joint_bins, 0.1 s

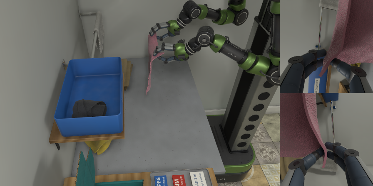R joints -24 -24 137 -8 -74 14, 480 -94 361, 97 18 -17, 17 0 99, 0, tips 0 -10 146, 12 5 147, -12 6 147. L joints -23 -24 138 -8 -74 13, 478 100 363, 97 -17 -17, -17 0 -98, 0, tips 0 7 141, 12 -8 144, -12 -8 144. Torso joints 722. Base. Camera 574 1041 1001, -1 -73 -68, -100 4 -3

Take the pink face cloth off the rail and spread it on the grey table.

128 128 128 128 128 128 0 128 128 128 128 128 128 128 128 128 128 128 128 128 128 128 0 128 128 128 128 128 128 128 128 128 128 128 128 128
